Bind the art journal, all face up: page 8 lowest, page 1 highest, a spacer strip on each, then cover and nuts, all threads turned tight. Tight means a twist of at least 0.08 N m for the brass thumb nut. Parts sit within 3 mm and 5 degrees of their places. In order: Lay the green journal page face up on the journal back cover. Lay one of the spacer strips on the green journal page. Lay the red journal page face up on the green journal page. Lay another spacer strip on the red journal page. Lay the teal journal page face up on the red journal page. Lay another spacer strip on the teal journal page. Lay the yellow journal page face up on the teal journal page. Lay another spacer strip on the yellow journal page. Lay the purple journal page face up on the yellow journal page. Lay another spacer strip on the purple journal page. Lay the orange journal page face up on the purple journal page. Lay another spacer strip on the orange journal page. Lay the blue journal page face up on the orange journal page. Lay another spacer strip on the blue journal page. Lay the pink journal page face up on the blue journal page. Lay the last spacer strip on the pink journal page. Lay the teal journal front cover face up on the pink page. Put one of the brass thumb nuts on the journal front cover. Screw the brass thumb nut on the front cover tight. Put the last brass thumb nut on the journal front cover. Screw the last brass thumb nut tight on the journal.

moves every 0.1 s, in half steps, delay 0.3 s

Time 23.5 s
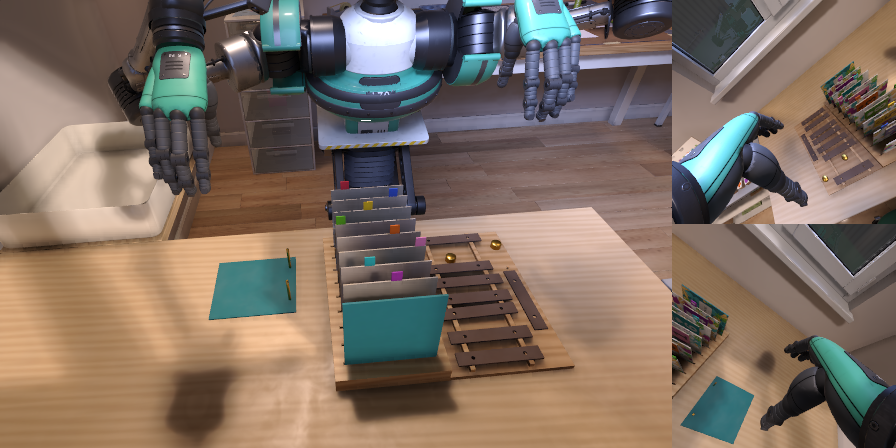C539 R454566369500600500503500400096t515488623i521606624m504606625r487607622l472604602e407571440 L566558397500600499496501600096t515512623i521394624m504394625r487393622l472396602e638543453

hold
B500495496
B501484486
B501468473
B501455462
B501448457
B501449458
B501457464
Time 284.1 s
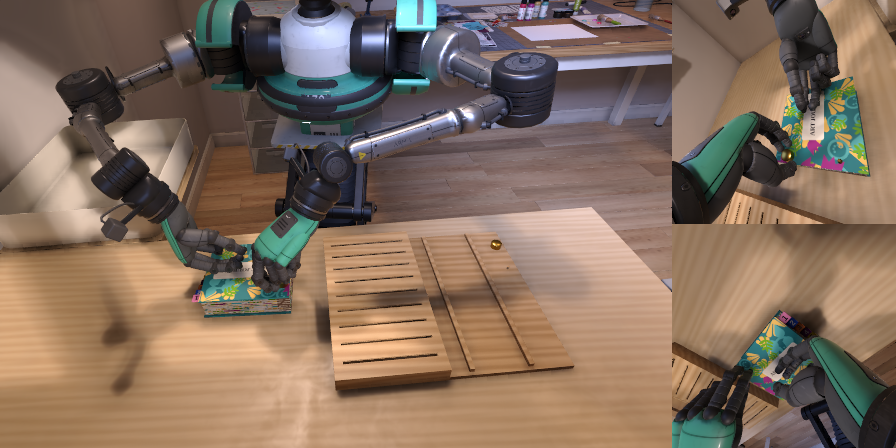C539 R451621379593536501464593500011t515534625i523560625m506559625r490540566l479539560e374577452 L472624370500600499581501558022t515472624i524435625m506435626r490460564l479461557e572563409

Rm501508502 L498500498498404500500
L498500498498412500500e437500483
L500500498498432500500
L500500498500456498500
L500502498500478498500
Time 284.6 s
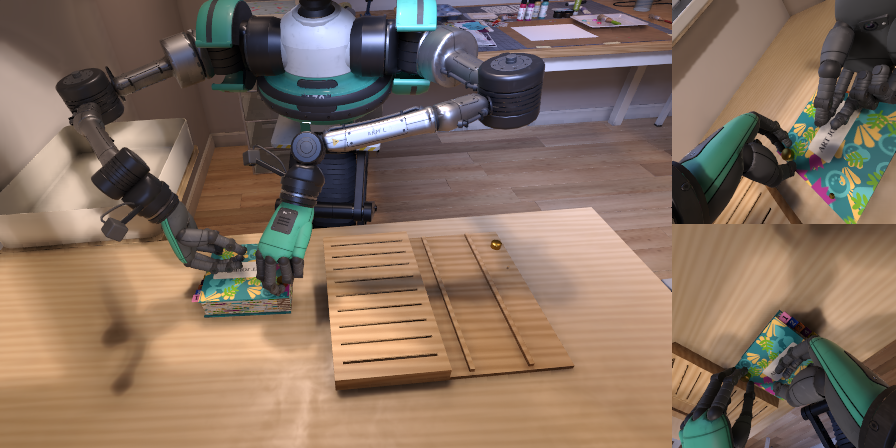C539 R451621379593536501464593500011t515534625i523560625m506560625r490540566l479539560e374577452 L472624370499600499520501598022t515472624i524435625m507435626r490460566l479461559e562562406

hold
hold
L500500500
Rm500507501 Lt500495500i500505500m500506500
L498500498
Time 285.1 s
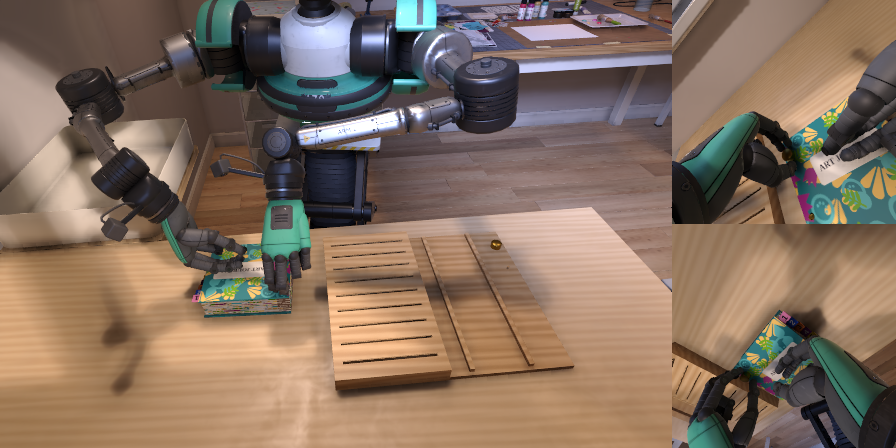C539 R451621379593536501464593500011t515534625i523560625m507560626r490540566l479539560e374577452 L472625370500600499500501600022t515472624i524435625m507435626r490460566l479461559e556563405

Li500505500m500506500
L499502496t500501500i500505500m500500499
L500502498i500506500
Rm500507502 Lt500495499i500501500m499504499
Lt501490498i499502499m499506499r500500498l500500499
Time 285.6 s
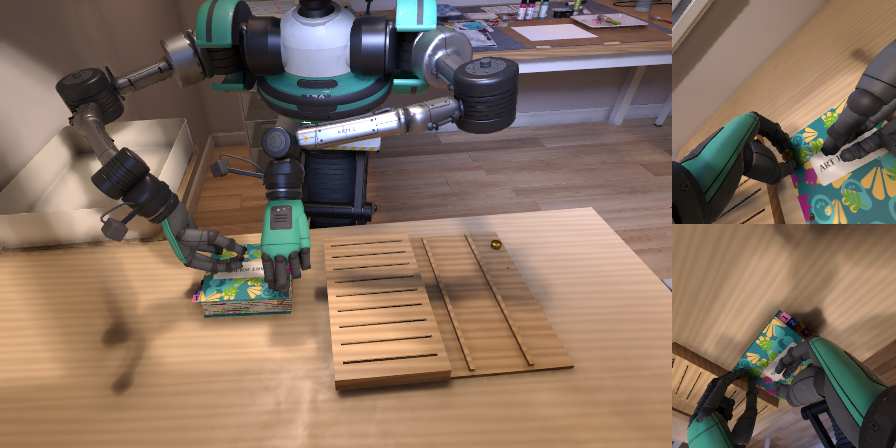C539 R451621379593536501464593500011t515534625i523560625m506560625r490540566l479539560e374576452 L472624369500600499500501600015t515469625i524440626m507439626r490460566l479461559e556563405

Lt501491498i499501499r500500497l500500497
Rm500506501 Lt501491497i499503498l501500497
L500500498500508500500t501487496i499505498m500507497r500500497
L500500498500522500500t502481493i499509496m500510495r500500497l501499498
L500500498500532500500l500500498
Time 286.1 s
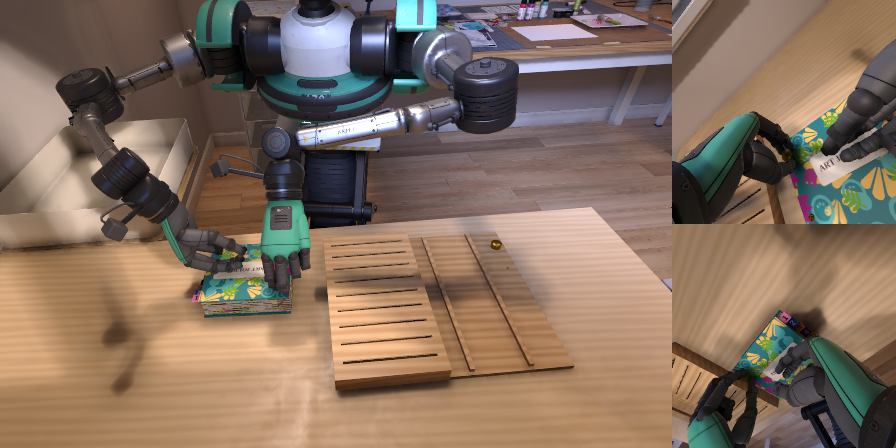C539 R451621379593536501464593500012t515534625i523560625m506561626r490540566l479539560e374577452 L472625370500600499500501600013t515468624i524441626m506440626r490460563l479461557e556563405

Rm500505501 L500500498500536500500t501481494r500500497l500500498
L500498498502538502500l500500498e530494508
L500498498502538502500t498480493i498508497m500510496r500499497l500499498
Rm500505500 L498498500500538500500t498478492i497509497m499511495l500499498
L500498500500538500500t497480493i498508498m499510496r500499498
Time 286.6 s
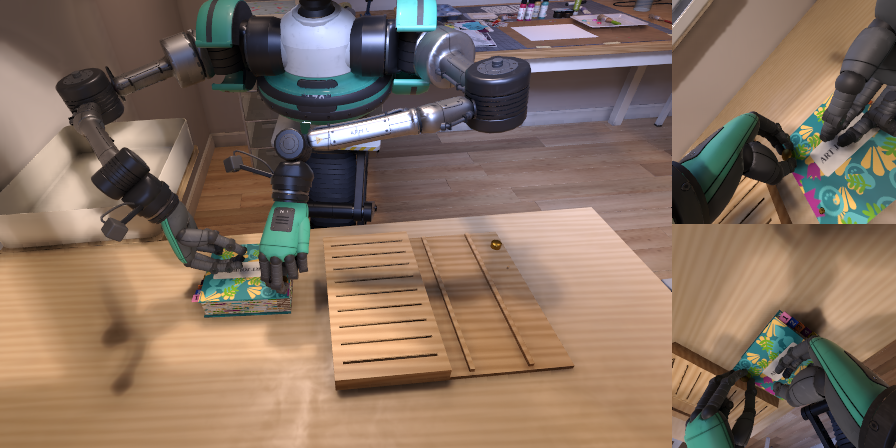C539 R451621379593536501464593500011t515534625i523560625m506560626r490540566l479539560e374576452 L472625369500600499529501596011t518467624i524442625m506441625r490460559l479460553e563563406

L498498498500538500500t497478492i498510497m499511495r500499498l500499499
L498498498500538502500t497476490i498512495m500512494l500499499
Rm501507502 L500498498500538502500t496475490i498512495m500513494r500499499e518496506
L500498498500538500500m500513493r499498499
L500496498500532500500t495476490
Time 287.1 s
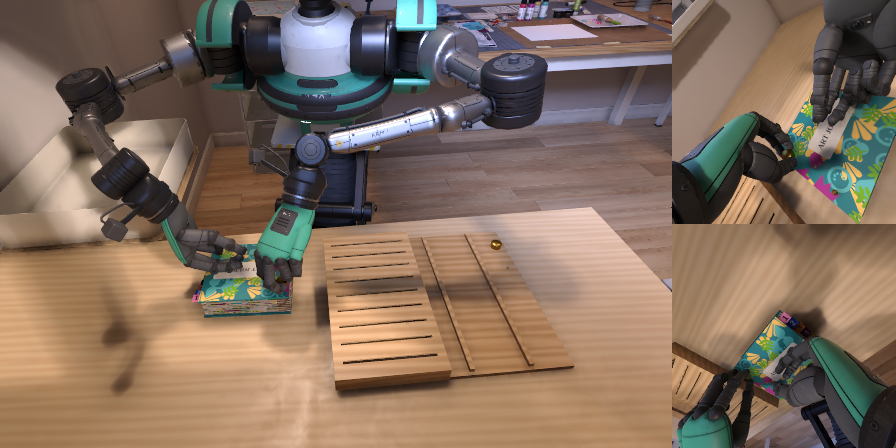C539 R451621379593536501464593500010t515534625i523560625m506559624r490540566l479539560e374576452 L472625370500600499556501583009t519466624i524443625m505441625r490458556l478459551e569563408

Rm501507502
Lt492478490m501514493
hold
Rm500507501
L500498498500502500500t491478491
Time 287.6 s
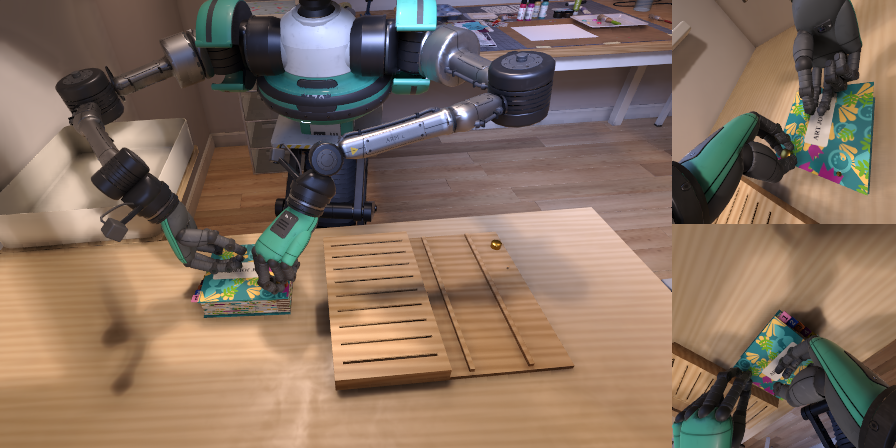C539 R451621379593536501464593500011t515534625i523560625m507560626r490540566l479539560e374576452 L472624369500600499572501570007t520464623i524443625m504441625r490457556l478458551e571562409

Rm500506501 Lt496483494i498508497m501512494
Lt497493498i499503499m501504498
Lt500500499i500499500m500499500
Lt499501500i500499500
Lt499501500i500499500m499499500
Lt499501500i500498500m500498500
L500500500t499504500i500494500m500495500r500501501l500500501
Rm500507501 Lt496509500i500491500m501491499r500502504l500502504
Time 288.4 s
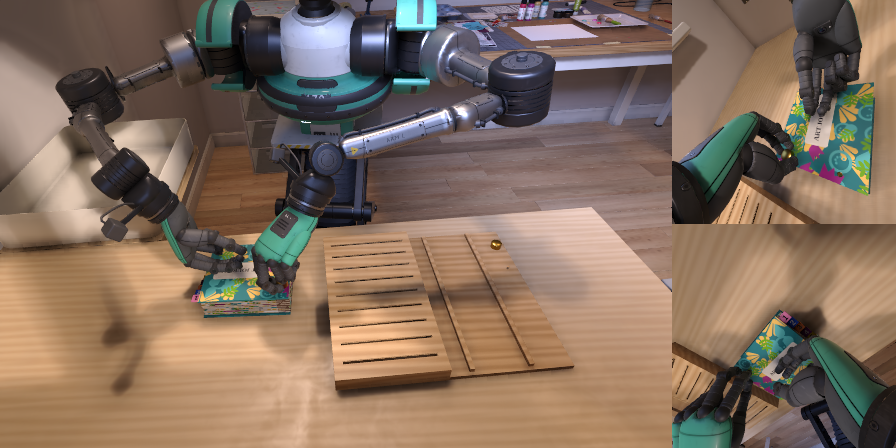C539 R451621379593536501464593500011t515534625i523560625m506560625r490540566l479539560e374576452 L472624369500600499572501569012t521467624i525441625m504439626r490457556l478458551e571562409

Lt495509500i499492500m502493499l500501503
Lt496505500m502496500r500501506l501502505
Ll501500503
Lr500500502l500500503
L500500500r500500502l500500502
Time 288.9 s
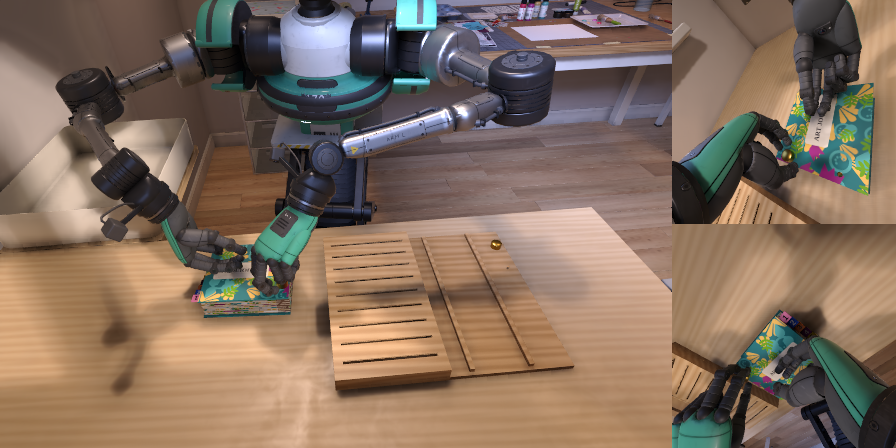C539 R451621379593536501464593500011t515534625i523560625m506560625r490540566l479539560e374576452 L472624369500600499572501569030t516476624i524432625m506431625r490459560l478460555e571562409

L500490500t499500500r500500502
L502474500500498500500
L515454503r500500502l501500501
L535444509500498500500
L565458517500496500500e562478532
L589480524r500501501e581488546
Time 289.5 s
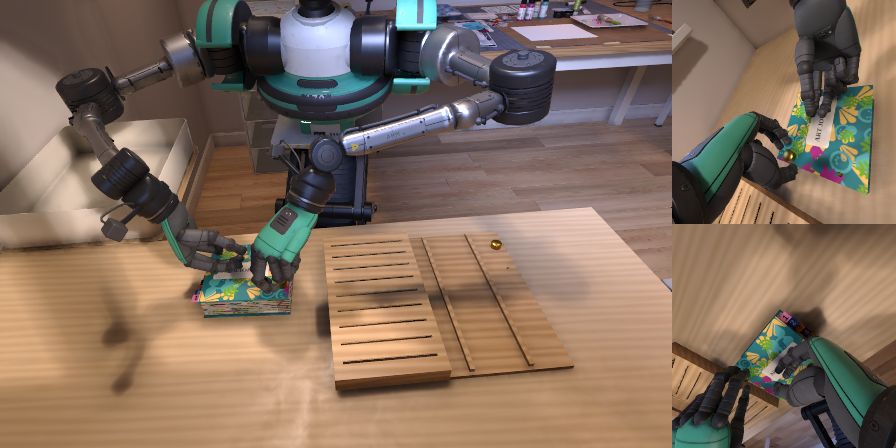C539 R451621379593536501464593500011t515534625i523560625m506560625r490540566l479539560e374576452 L472621370500600499572501570031t515476624i524431625m506430625r490459564l478460558e572560409

L604496529502496500500e593500560
L608498528e593506570
Rm500508502 L607498530502496500500
L607498530
L606498528
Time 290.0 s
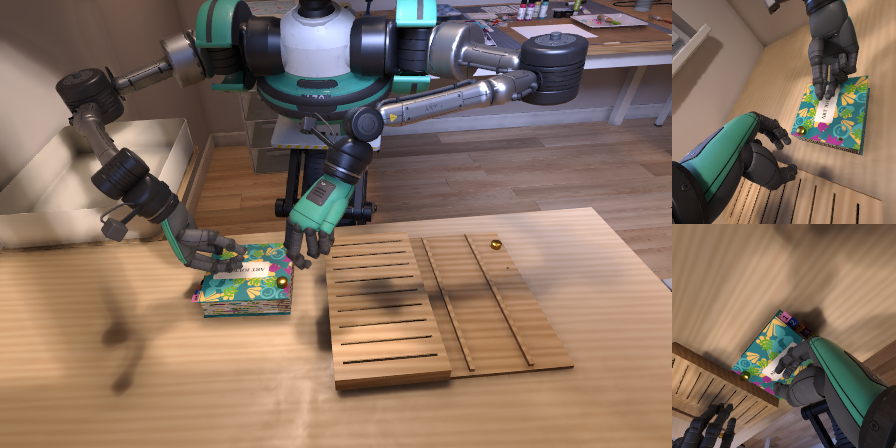C539 R451621379593535501465593500011t515534625i523560625m506560625r490540566l479539560e374576452 L492613375499600498570502572031t515476624i524431625m506430625r490460566l479460559e592558422

L606498528502498500500
Rm500506501 L606498528
L606498528502498498500
L606498528500498498500
L606498528
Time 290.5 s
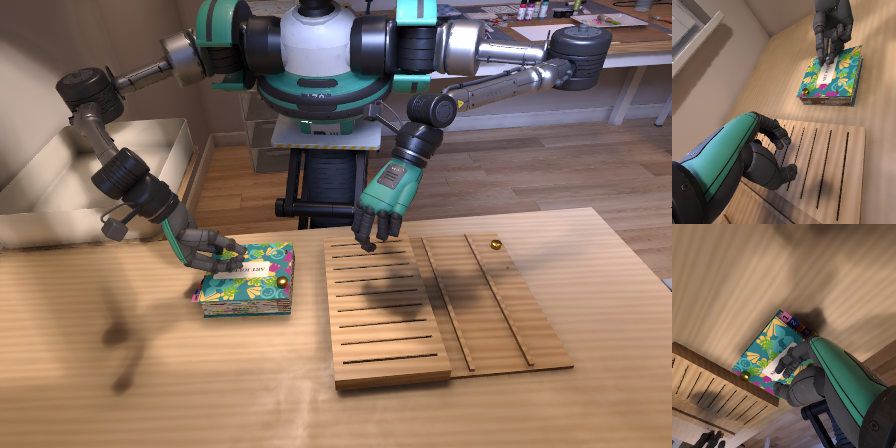C539 R451621379594535501465594500011t515534625i523560625m506561626r490540566l479539560e374576452 L519612383499600498568502573031t515476624i524431625m506430625r490460566l479460559e611562447

L608496528502498500500e519524615
L606496526502498500500e511526606
L606498526502498500500e501526600
Rm501507501 L606496526502498500500e494524593
L606498528502496500500e487522583
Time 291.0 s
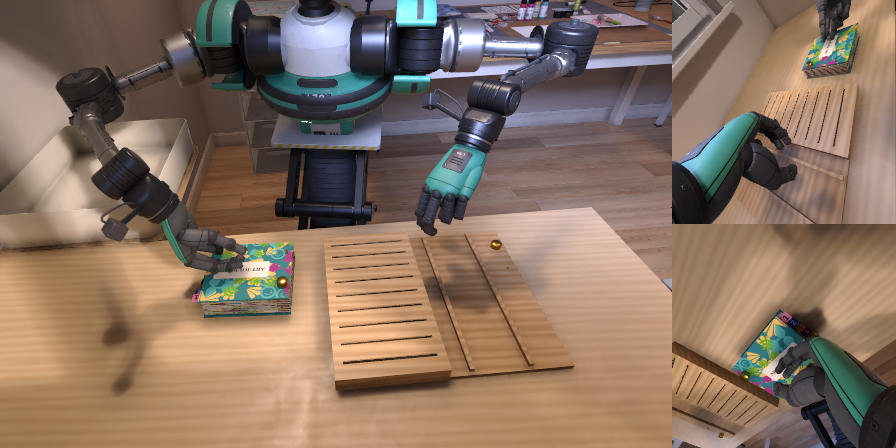C539 R451621379594535501465594500011t515534625i523560625m506560625r490540566l479539560e374577452 L547612391500600498567502575031t515476624i524431625m506430625r490460566l479460559e618568476

L602502527e485522575
L573530517502496498500
L536562507502496500500
L510574500502496500500
L502564500
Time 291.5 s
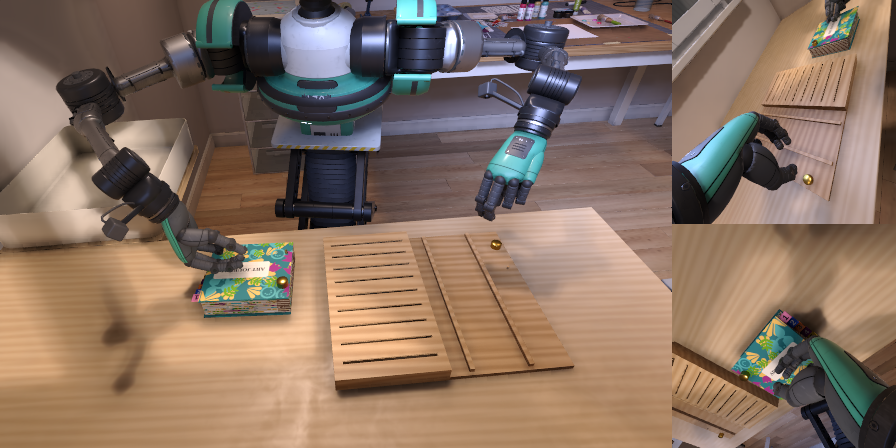C539 R451621379593535501465593500011t515534625i523560625m506560625r490540566l479539560e373577452 L573612398499600498565502576031t515476624i524431625m506430625r490460566l479460559e615573496

L500540498
hold
L500502498
hold
L498502498
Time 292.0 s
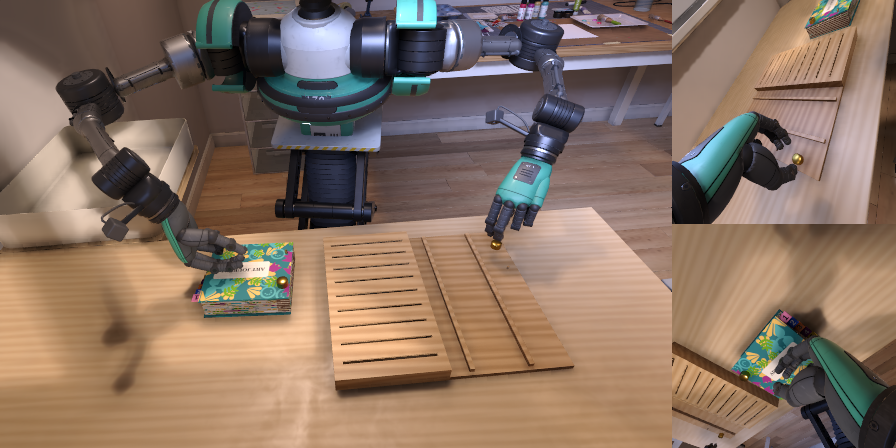C539 R451621379593536501464593500011t515534625i523560625m506560625r490540566l479539560e373577452 L576626399500600499563501578031t515476624i524431625m506430625r490460566l479460559e615572497

L497512497498500498500
Rm500507502 L499524496e500508500
L500528498
L500524498
L500522500
L500518498
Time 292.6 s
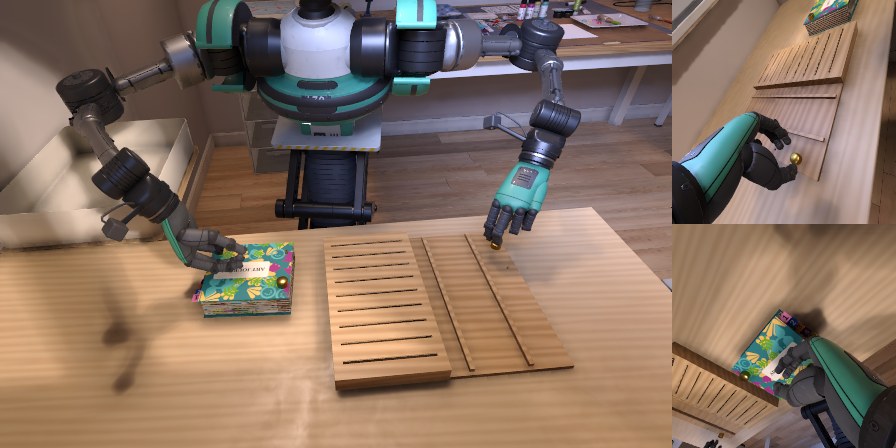C539 R451621379594535501465594500011t515534625i523560625m506560626r490540566l479539560e374577452 L576629398500600498563501578031t515476624i524431625m506430625r490460566l479460559e615573497

Rm500506501 L500514498
L500510498
L500506498
hold
hold
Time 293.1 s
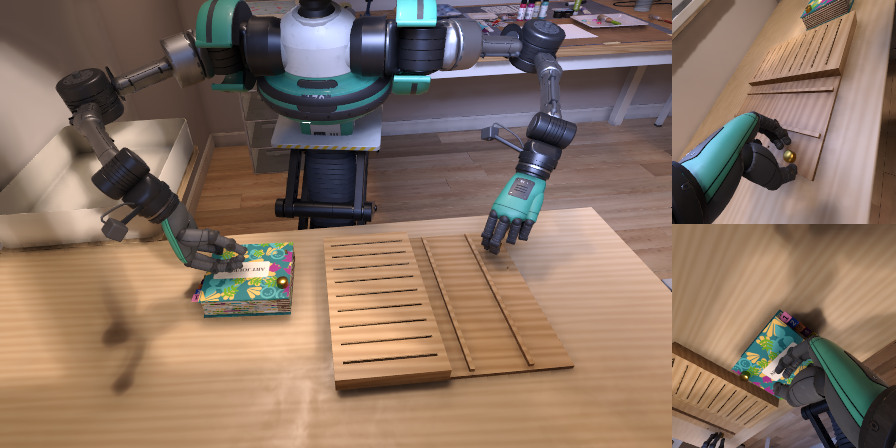C539 R451621379594535501465594500011t515534625i523560625m506560626r490540566l479539560e374577452 L576634398500600498563501578031t515476624i524431625m506430625r490460566l479460559e615572496

Rm501506500
Lt500498500i500501500m500503500
Lt500496500i500504500m500505500
Lt500496500m500505500
Lt500496500i500504500m500505500
Rm500508502 Lt500497500i500504500m500505500
Lt500497500i500504500m500505499
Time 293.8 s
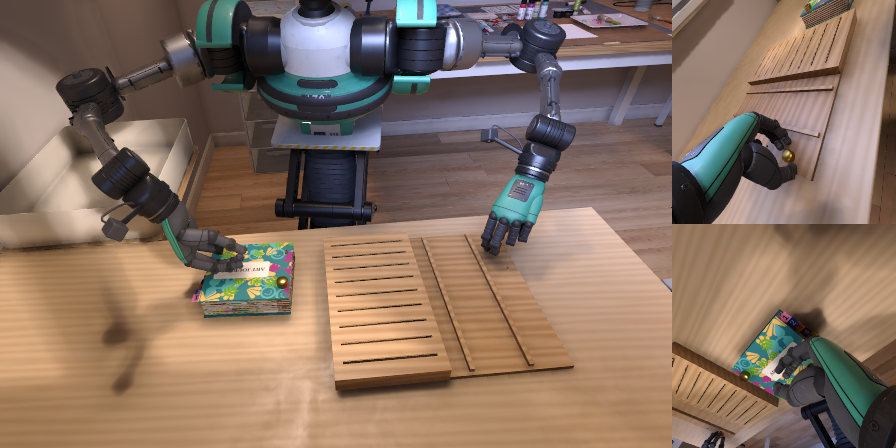C539 R451621379594535501465594500011t515534625i523560625m506559624r490540566l479539560e374577452 L576634398501600498563502578025t515474624i524433625m506434625r490460566l479460559e615572496

Lt500497500i500504500m500505499
Rm500508502 Lt500496500i500504500m500505500
Lt500501500i500504500m501500500
Li500504500m500499500
Lt500498500i499500500m500502499
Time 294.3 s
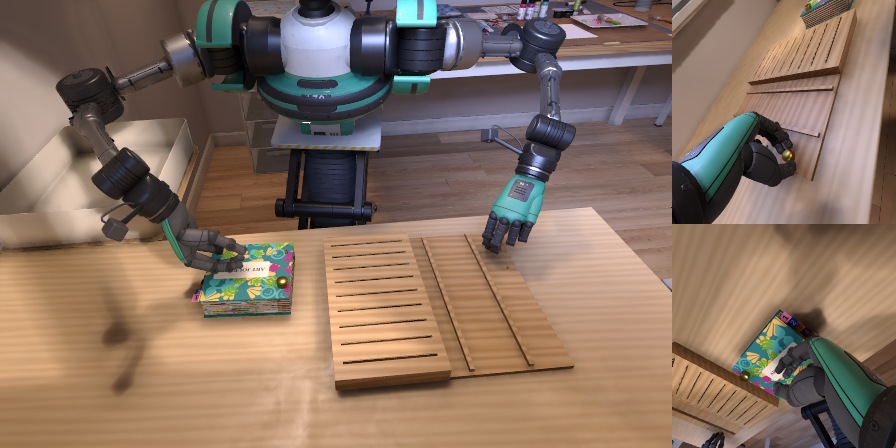C539 R451621379594535501465594500011t515534625i523560625m506559625r490540566l479539560e374577452 L576634398501600498563501578016t515470624i524439625m506440625r490460566l479460559e615572496

Rm501508502 Lt501491498i499501499m500505498r500500499
Lt501486497i499503499m500507498r500500497l500500497
Lt501488497l501500497
Li499505499r500500497
Rm500507501 Li499505498m499507497r500500497l501499498
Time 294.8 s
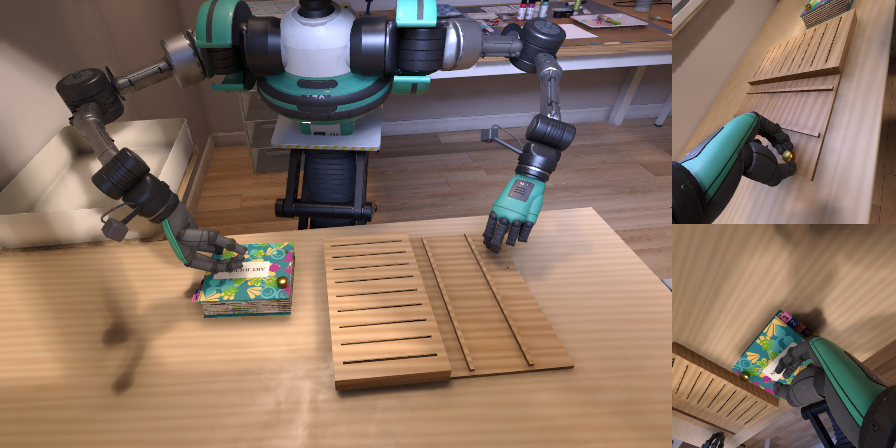C539 R451621379594535501465594500011t515534625i523560625m506560626r490540566l479539560e374577452 L576634398501600498563501578014t515470624i523441625m506441625r490460566l479460559e615572496

Ll500500498
Lt500489497r500500497l500500498
Rm500507501 Lr500500497l500500498
Ll500499498
Lt500488496r500499497l500499498
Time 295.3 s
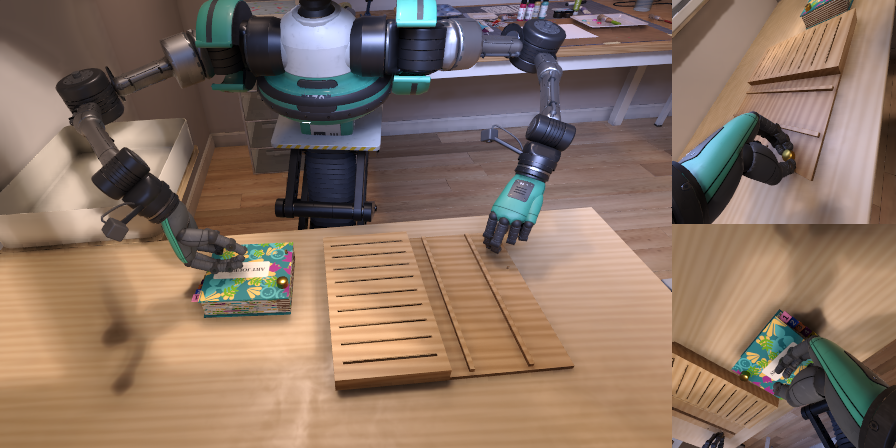C539 R451621379594535501465594500011t515534625i523560625m506560626r490540566l479539560e374577452 L576634398501600498563501578013t516469624i523441625m506441626r490460561l479460555e615572496

L500490500m500507497l500499498
L500478500i499505498
L500460498r500499499l500499499
Rm501507502 L502446498t500487496
L506432499500492500500r500498499e497504513
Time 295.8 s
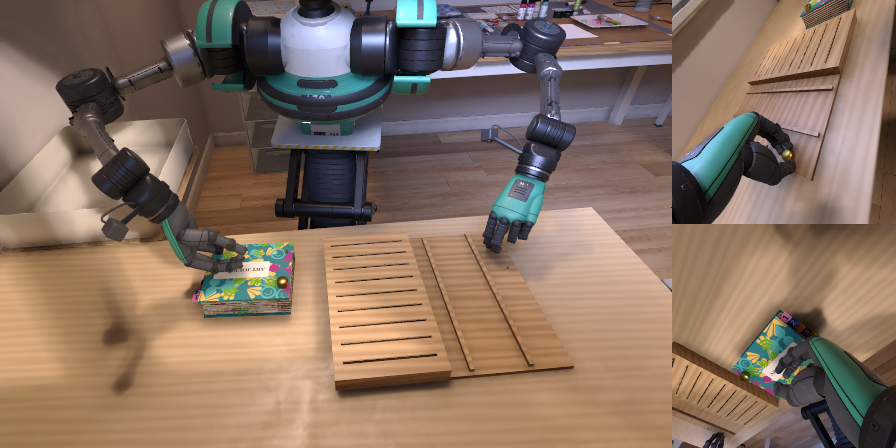C539 R451621379593535501465594500011t515534625i523560625m506560625r490540566l479539560e374577452 L576633398501600498563501578012t515469624i523441625m506441626r490460557l478459552e615572496

L508426500500482500500m500508496e494510518
Rm501506501 L489446498500470500500
L462478496500464500500t500486496i499506498
L426492489500464500500
Rm500506501 L403498488502470502500
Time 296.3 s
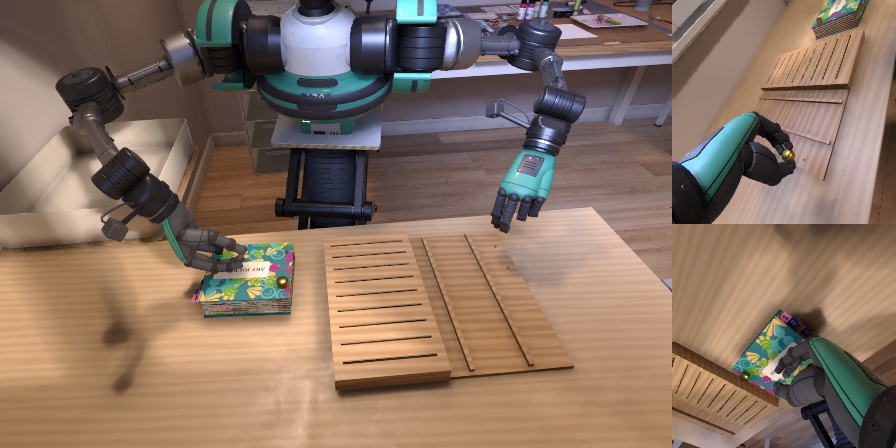C539 R451621379594535501465594500011t515534625i523560625m507561626r490540566l479539560e374577452 L577618399501600497556502583012t515469624i523442625m506441625r490458556l478458551e614573499

L424498490500482502500
L466500495500492500500
Rm500507501
L500500500
L500500498500500502500
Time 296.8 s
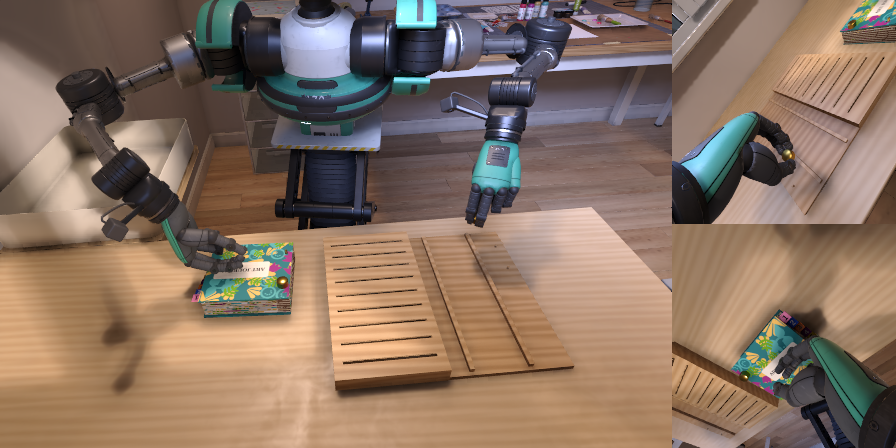C539 R451621379594535501465594500011t515534625i523560625m506559625r490540566l479539560e374577452 L560616397501600498535502594012t515469624i523442625m507441625r490458556l478458551e616570490

Rm500507501
L497500497
L487500488500494500500
L470498476500488500500
L448498458500480500500i499505499
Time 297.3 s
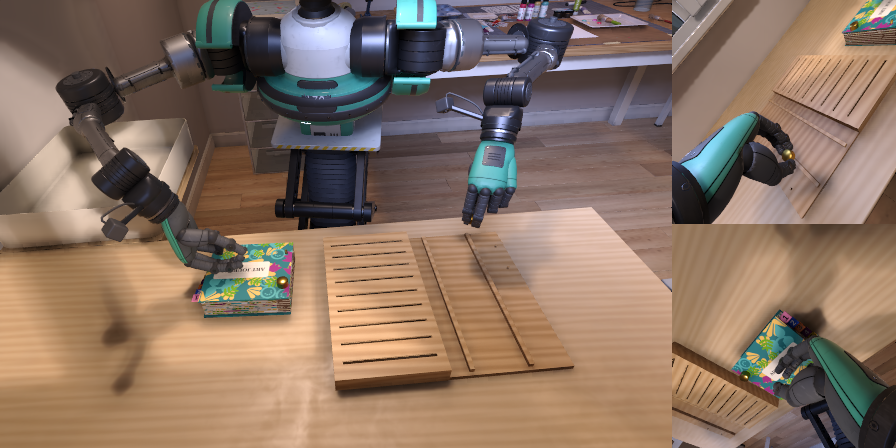C539 R451621379594535501465594500011t515534625i523560625m506559625r490540566l479539560e374577452 L560616397500600498535502594012t515469624i523442625m507441625r490458556l478458551e616569490

L429496444500472500500
L412496441500466500500
L402494445500464500500e466472333
L399496456500466500500e450470343
Rm501508502 L397496469500470500500e432468355
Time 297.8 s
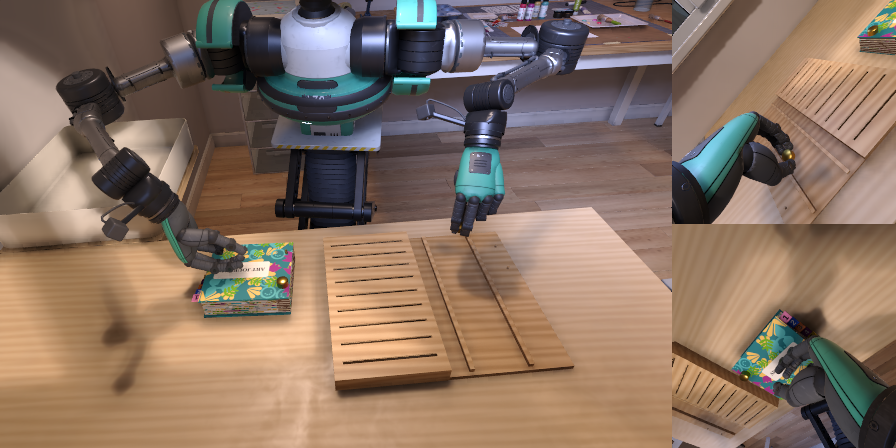C539 R451621379593535501465594500011t515534625i523560625m506560625r490540566l479539560e374577452 L549615388500600498519502598012t515469624i523442625m507441625r490458556l478458551e617566465

L397502485500474500500e426476373
L399502495500478500500e414478387
L403504506500480500500
Rm500507501 L404502512500482500500
L406504518500484500500
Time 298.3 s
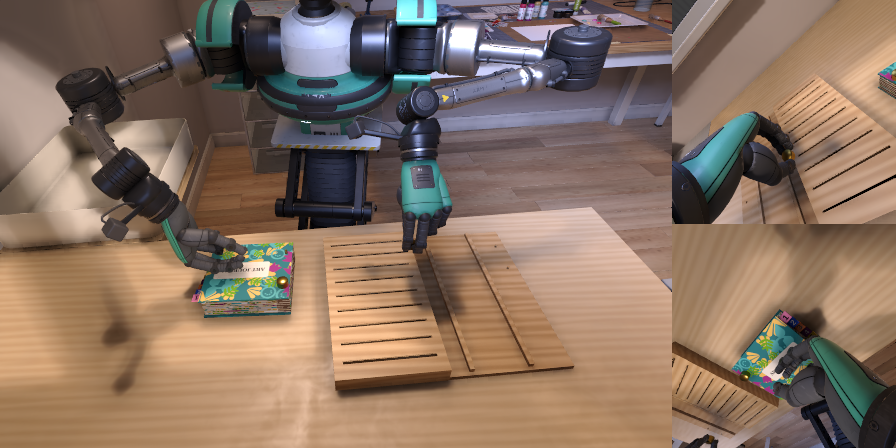C539 R451621379594535501465594500011t515534625i523560625m506560625r490540566l479539560e374576452 L523615379500600499493501600012t515469624i523442625m507441625r490458556l478458551e600559429

L406504520500484500500
L406506520500484502500e396496445
L406506518500484502500
L408504518500486500500
L410504519500486500500
